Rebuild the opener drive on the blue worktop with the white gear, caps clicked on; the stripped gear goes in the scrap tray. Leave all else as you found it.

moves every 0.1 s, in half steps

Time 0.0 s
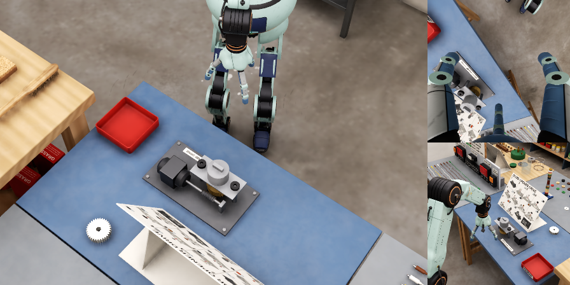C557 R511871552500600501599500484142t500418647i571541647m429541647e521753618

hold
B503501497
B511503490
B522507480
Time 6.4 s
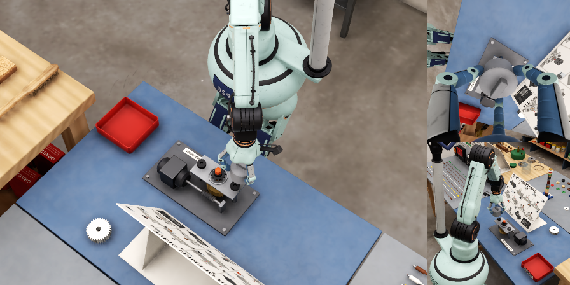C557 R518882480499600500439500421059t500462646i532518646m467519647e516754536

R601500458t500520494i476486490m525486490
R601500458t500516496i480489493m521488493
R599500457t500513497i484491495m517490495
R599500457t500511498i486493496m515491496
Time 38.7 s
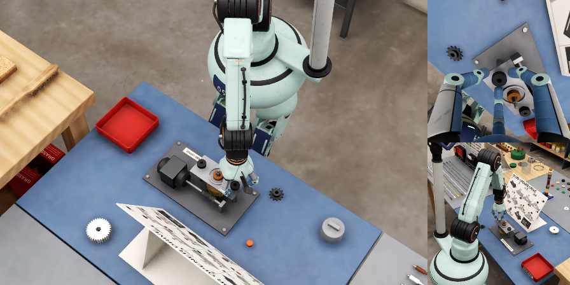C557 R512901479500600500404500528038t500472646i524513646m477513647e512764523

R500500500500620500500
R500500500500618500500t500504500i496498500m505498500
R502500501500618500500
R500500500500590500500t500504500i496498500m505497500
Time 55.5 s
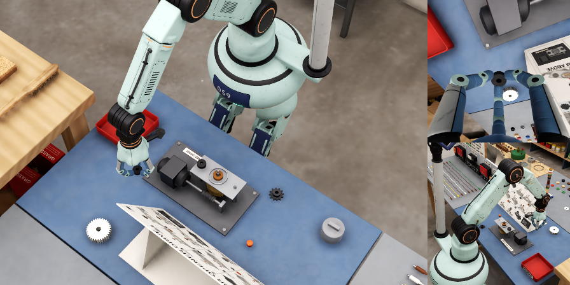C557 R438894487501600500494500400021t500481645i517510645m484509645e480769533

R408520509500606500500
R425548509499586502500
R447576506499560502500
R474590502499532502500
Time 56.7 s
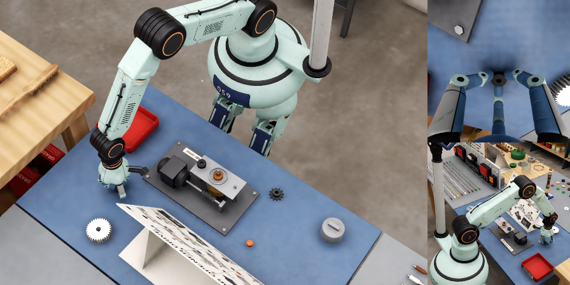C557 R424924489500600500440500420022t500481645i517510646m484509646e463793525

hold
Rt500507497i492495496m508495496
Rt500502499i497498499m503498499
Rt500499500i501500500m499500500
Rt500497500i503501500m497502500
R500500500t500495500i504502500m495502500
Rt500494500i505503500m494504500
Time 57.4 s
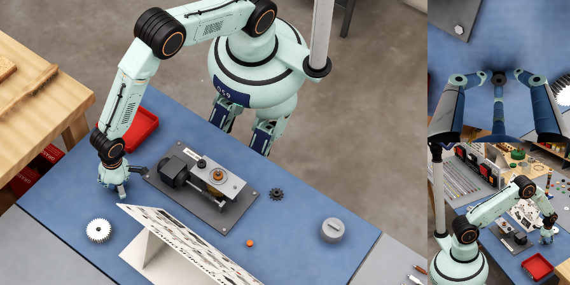C557 R424924489500600500440500420028t500478646i519511646m481510646e463793525

Rt500495501
Rm497502501
Ri501501501
R500498500
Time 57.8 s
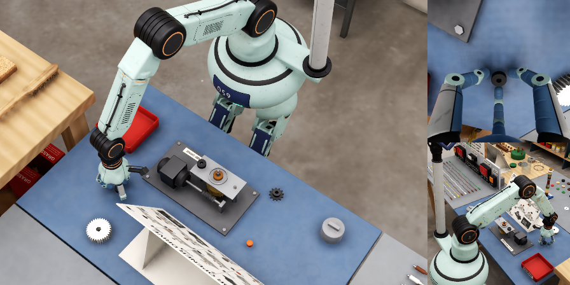C557 R424924489500600500440500420038t500473646i523514646m476513647e463793525

R500494500
R500482500
R500464500
R500436500
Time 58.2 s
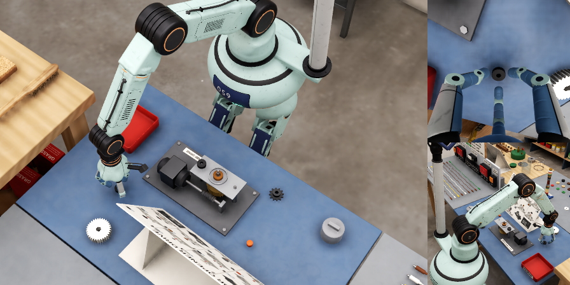C557 R424918489500600500440500420038t500473647i524514647m476513647e464790526

R502414501500502500500
R510402501500512500500
R524402504500526500500t500499500i501500500m499501500
R549412506501554498500
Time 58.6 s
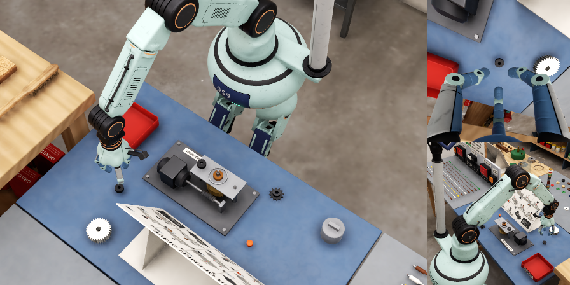C557 R427897490499600499428499430039t500472647i524514647m476514647e471776532

R573432510501582498500
R589458511501600498500
R597480514499608497500
R601494513499612497500
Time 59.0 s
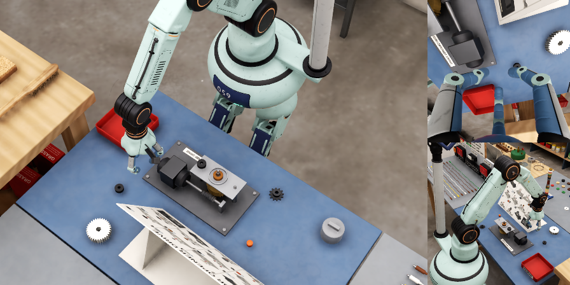C557 R447889492499600499400499498040t500472647i524514647m476514647e483764537

R599500512499610497500
R601500513499614496500
R599500514499612496500
R601500515501612498500
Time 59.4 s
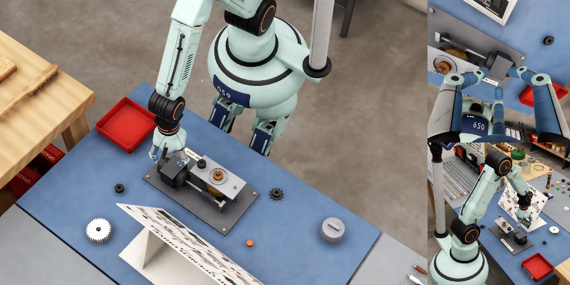C557 R469890495500600500432500573040t500472647i524514647m475514647e493757539

R599502514501610498500
R589510511499600497500
R575520510499586497500
R542536506501552498500
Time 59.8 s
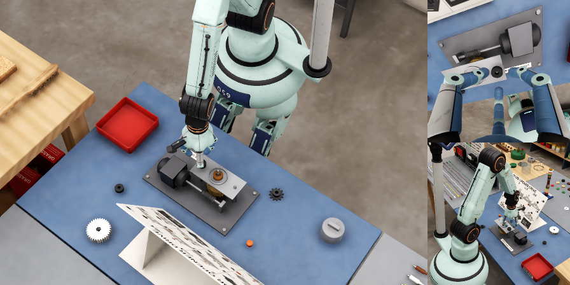C557 R485892497499600500489500599040t500472647i524514647m475514647e501755539

R514550503501520498500
R502548501
R500534500
R500518500
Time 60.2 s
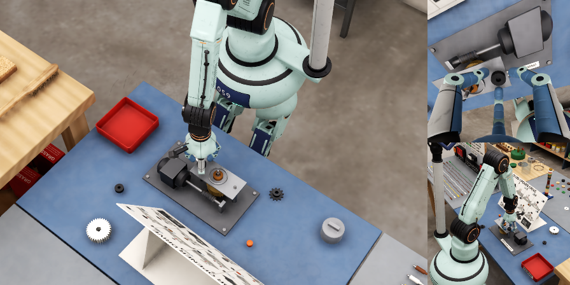C557 R487902498500600500497500600040t500472647i524514647m475514647e499760532

hold
hold
hold
Rt500505500i495497500m505497500
hold
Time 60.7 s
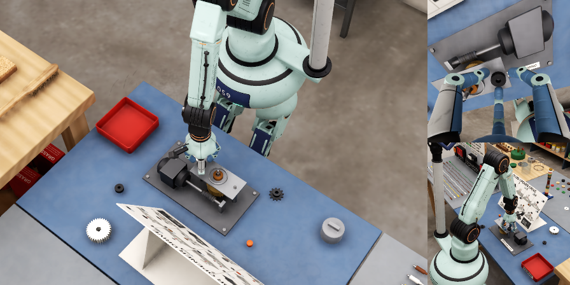C557 R487902498500600500497500600036t500474647i523513647m477513647e499760532

Rt500505500i495497500
Rt500505500i495497500m505497500
Rt500501500i497499499m502498499
Rt500507498i491495496m509495496
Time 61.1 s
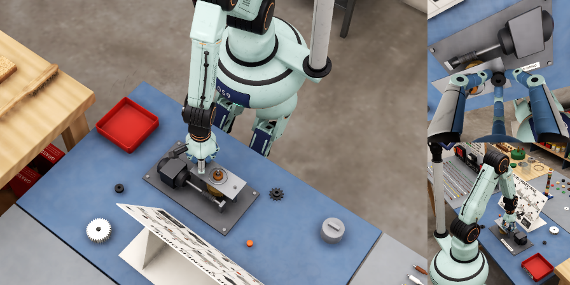C557 R487902498500600500497500600024t500479646i517510646m482510646e499760532

Rt500503499i496498498m504498498
Rt500507497i491495496m509495496
Rt500510495i487492493m514492493
Rt500511495i485492492m515491492
hold
Rt500511495i485492492
Rm515491492
Ri484492492
R500498500500474500500t500512495m516490492
R500498500500428500500i484491491m516490491
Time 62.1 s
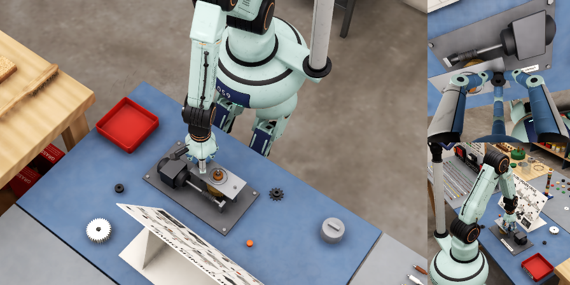C557 R487902498500600500483500598022t500481646i515510646m483509646e499760532

R500498500500394500500i484490491m517491491
R500500500499384502500t500513494i483489490m519491490
R500500500499384502500t500515493i482488489m520490489
R502498501502384501500
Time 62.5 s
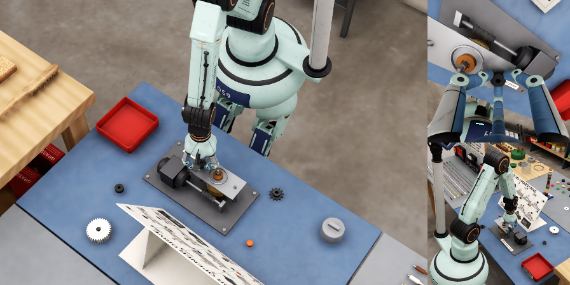C557 R487902498500600500414500551021t500481646i515509646m483509646e499760532

R500498500502382501500
R499500502500382500500
R499498502499384502500
R499498502499382502500
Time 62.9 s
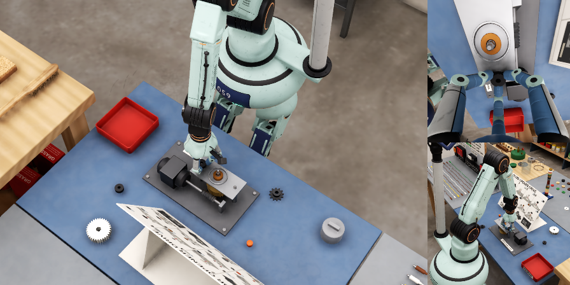C557 R487902497500600500406500467021t500481646i516509646m484509646e499760532

R499500502500382500500
R499498502500382500500
R499498502501384503500
R499500502501382503500
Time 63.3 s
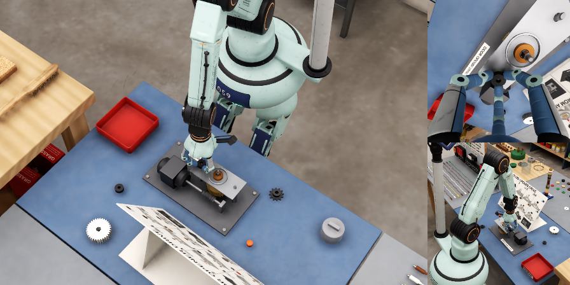C557 R487902497500600500465500406021t500481646i516509646m484509646e499760532

R499500502500382500500
R497498501500382500500
R497498501499384502500
R497500501499384502500
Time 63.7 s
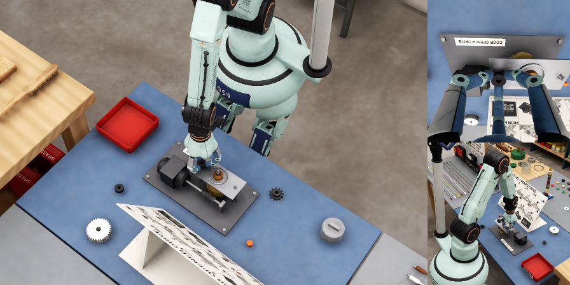C557 R487902498500600500540500408021t500481646i516509646m484510646e499760532

R497498501499384502500
R498498499501384503500
R498500499501384503500
R498498499499384502500
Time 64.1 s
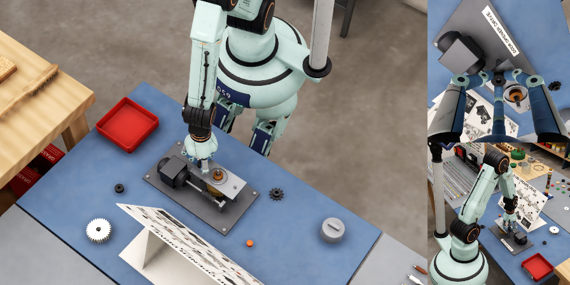C557 R487902498500600500596500472021t500481646i516510646m484510646e499760532

R498498499499384502500
R498500499499382502500
R498500499500382500500t500507497i490494495m511495495
R498498499500384500500t500499500i500499500m501500500
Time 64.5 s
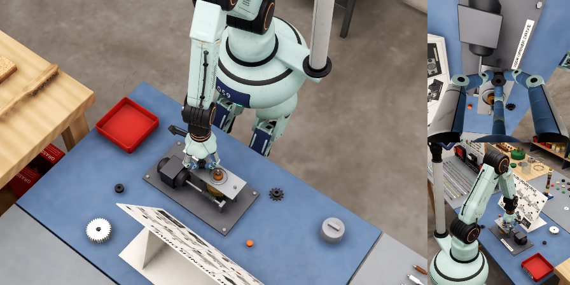C557 R487902498501600500577500564022t500481646i515510646m483510646e499760532

R500500500499410502500t500498500i502501500m498501500
R500500500499456502500t500496500i504502500m497502500
R500500500500488500500t500493500i507503500m495503500
Rt500493500i507503500m494504500
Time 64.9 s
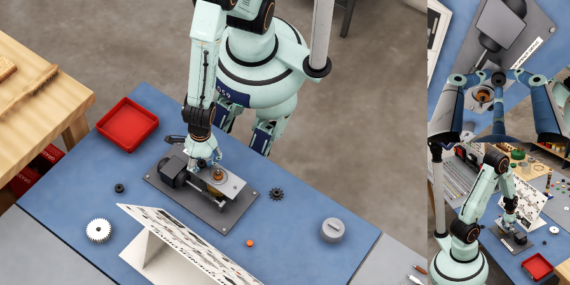C557 R487902498500600500553500585032t500475646i520512646m479512647e499760532

Rt500496500m496502500
Ri502501500
R500500500500526500500
R500500500500574500500
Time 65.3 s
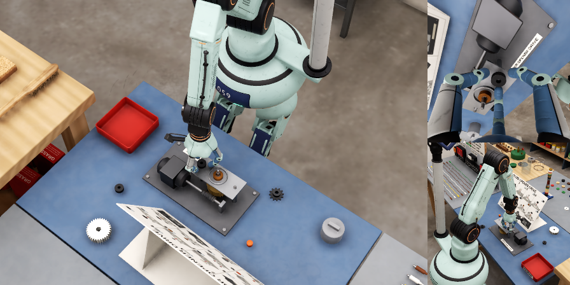C557 R487902498500600500566500575039t500473646i524514646m476513647e499760532

R500500500500606500500
R500500500501616498500
R500500500501618498500
R500500500501618498500
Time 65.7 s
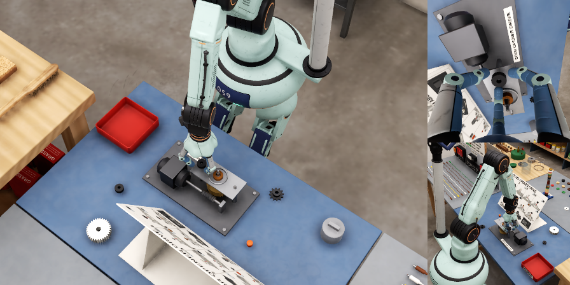C557 R487902498500600500600500499039t500473646i524514646m476513647e499760532

R500500500500620500500
R500500500500620500500
R500500500498618499500
R500500500499616497500
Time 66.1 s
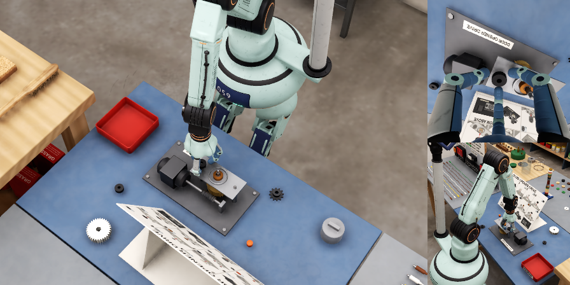C557 R487902498500600500562500422039t500473646i524514646m476513647e499760532

R500500500501618498500
R500500500501618498500
R500500500501620498500
R500500500500616500500
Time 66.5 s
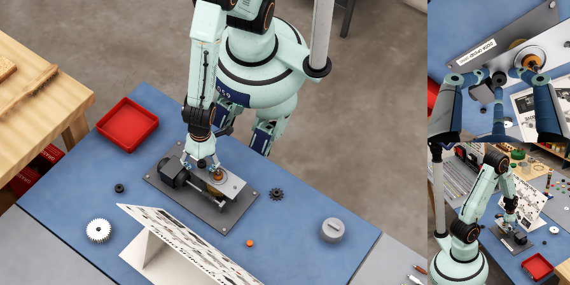C557 R487902498500600500489500401039t500473646i524514646m476513647e499760532

R500500500500616500500
R500500500498618499500
R500500500499620497500
R500500500499618497500
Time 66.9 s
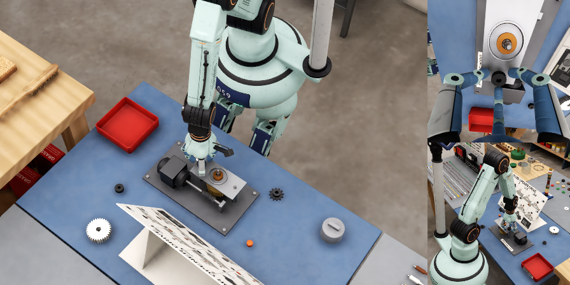C557 R487902498500600500411500454039t500473646i524514646m476513647e499760532

R500500500500616500500
R500500500500618500500
R500500500501618498500
R500500500499620497500
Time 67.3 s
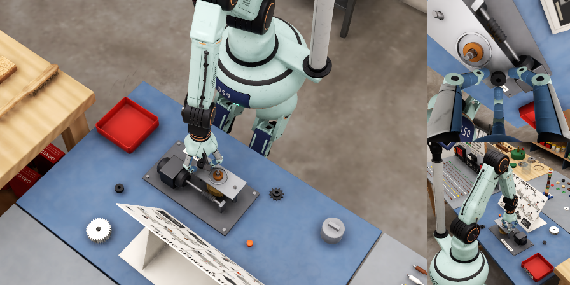C557 R487902498500600500408500540039t500473646i524514646m476513647e499760532

R500500500498618499500
R500500500500616500500
R500500500501616498500t500504500i496498500m504498500
R500500500501620498500
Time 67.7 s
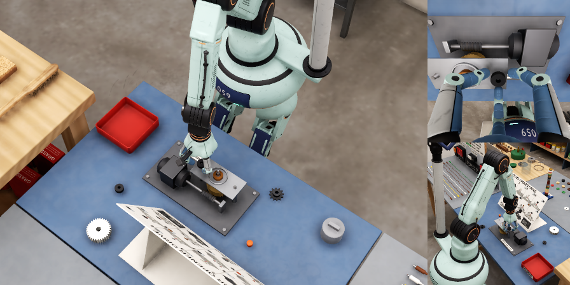C557 R487902498500600500472500596036t500474646i522513646m477513647e499760532

R500500500500592500500m504498500
Rt500504501i496497500m504498500
R500500500500478500500m504498500
R500500500500424500500t500504500i497498500
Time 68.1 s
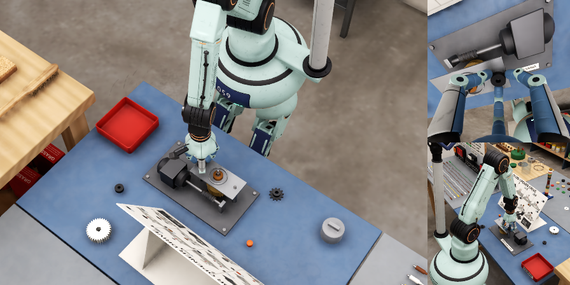C557 R487902498500600500493500600027t500478647i519511646m481511647e499760532

R500500500500392500500t500504498i495497498m506497498
R500500500499386502500t500510495i488493494m514493493
R500500500499384502500t500515492i481489489m520489488
R500498500499382502500t500515493
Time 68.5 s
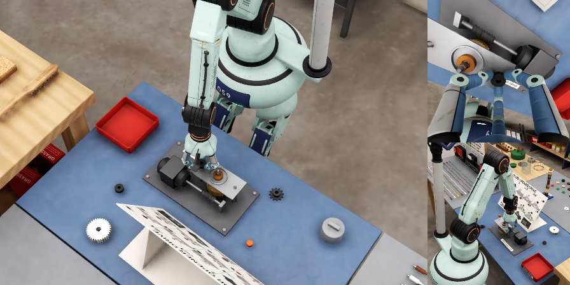C557 R487902498500600500415500553022t500481645i516510645m483509646e499760532

R500498500502384501500i483489490m519490489
R500498500502384501500
R500498500500384500500
R499498502499382502500
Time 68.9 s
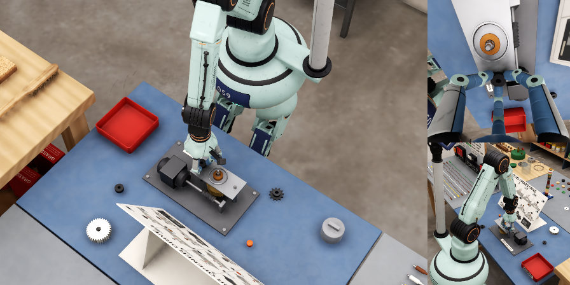C557 R487902498500600500405500469021t500481646i516509645m484509646e499760532

R499498502499382502500
R500498500500384500500
R499498502502382501500
R499498502501382503500
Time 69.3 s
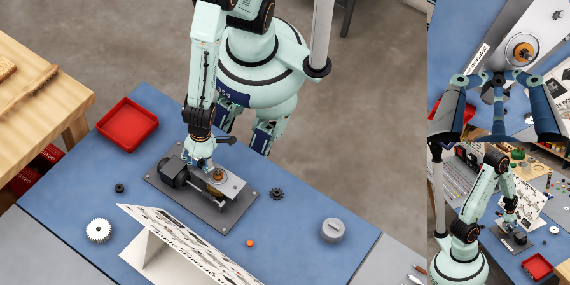C557 R487902498500600500462500407021t500481645i516509646m484509646e499760532

R500498500499382502500
R499498502500382500500
R499498502500384500500
R500498500499384502500
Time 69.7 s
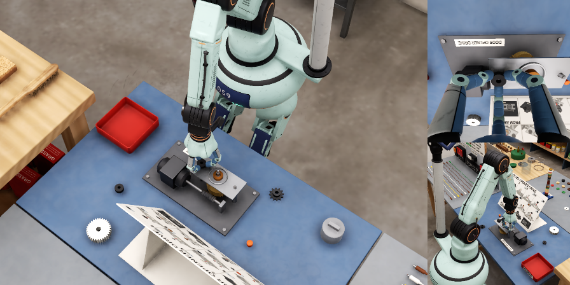C557 R487902498501600500537500407021t500481645i516510646m484509646e499760532

R498498499499382502500
R498498499501384503500
R498498499501384503500
R500498500499382502500
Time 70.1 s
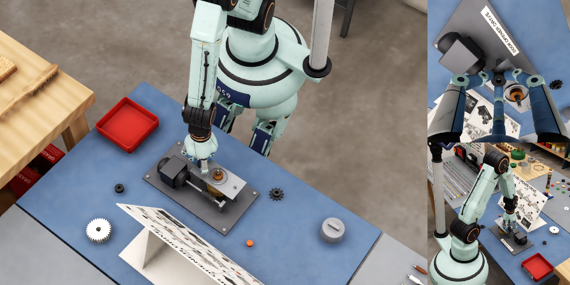C557 R487902498500600500598500480021t500481645i516510646m484509646e499760532

R500498500499382502500
R498498499499384502500
R498498499500384500500t500507497i491494495m510495495
R498498499500384500500t500499500i500499500m501500500
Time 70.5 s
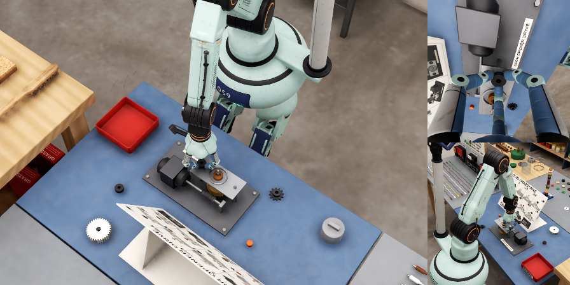C557 R487902498500600500578500563022t500481646i516510646m483510646e499760532

R500498500499408502500t500498500i502501500m498501500
R500498500499456502500t500496500i504502500m497502500
Rt500494500i506503500m495503499
Rt500493500i506503500m495504500
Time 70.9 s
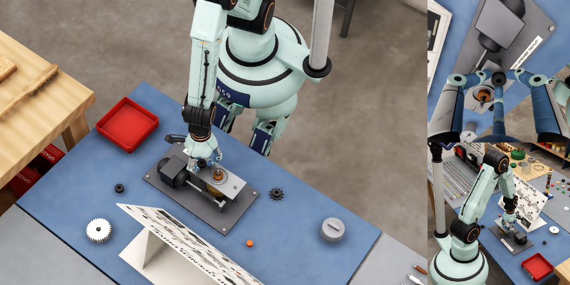C557 R487901498500600500555500583030t500477646i519512646m480511646e499760532

Rt500496501
R500500500500526500500i502501501m498501501
R500500500501572498500
R500500500501606498500
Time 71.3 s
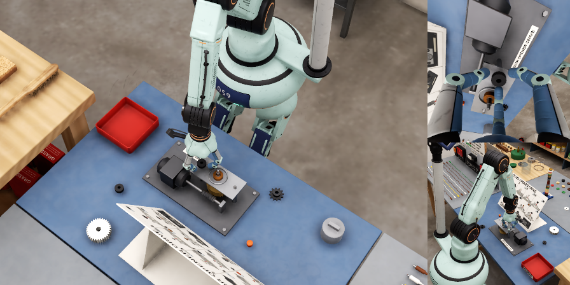C557 R487901498500600500574500567039t500473647i523514647m476514647e499760532

R500500500500618500500
R500500500500616500500
R500500500498616499500
R500500500499618497500
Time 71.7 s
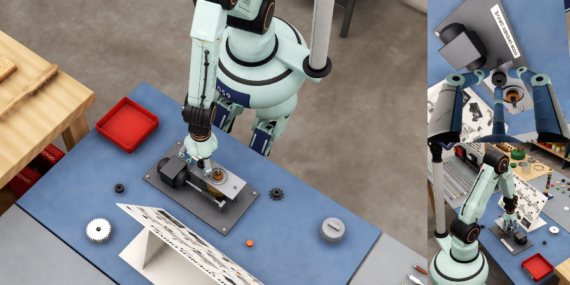C557 R487901498500600500599500486038t500473647i523514647m476513647e499760532

R500500500501618498500
R500500500501616498500
R500500500500618500500
R500500500500618500500
